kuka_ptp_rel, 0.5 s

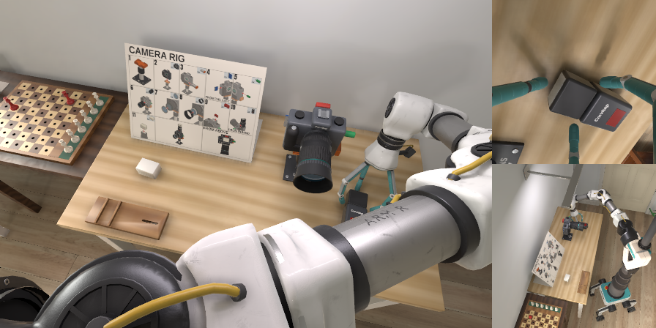R joints 87 89 -127 57 -68 74 -4, 242 -707 36, -26 16 -95, -79 53 31, 82, tips 0 -48 200, 41 23 199, -41 24 200. Torso joints 397. Base. Camera 10 -284 767, 50 -16 -85, -27 -96 2

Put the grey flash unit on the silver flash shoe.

PTP_REL {A1 -0.55, A2 -0.30, A3 -0.20, A4 -0.27, A5 0.62, A6 -0.48, A7 -0.24}
GRIP(82.2)
